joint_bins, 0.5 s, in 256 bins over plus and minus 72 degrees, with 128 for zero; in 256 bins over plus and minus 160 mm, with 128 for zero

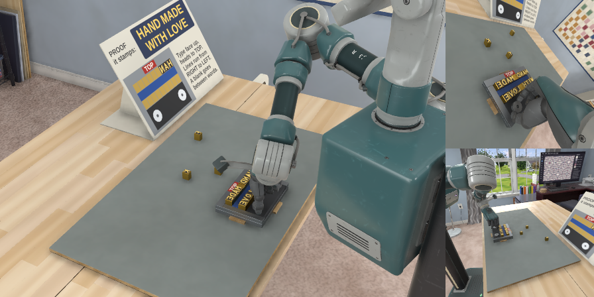R joints 99 11 -119 132 -111 98 -13, 350 -19 50, -1 3 -100, 71 -70 -3, 13, tips 15 26 124, 15 64 125, 6 43 74, -10 40 66, -22 39 59. Torso joints 750. Camera -283 707 885, 59 -57 -58, -70 -72 0

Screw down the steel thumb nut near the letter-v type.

115 132 143 98 175 135 192 0 128 131 127 129 125 127 128 128 125 128 128 126 129 128 125 130
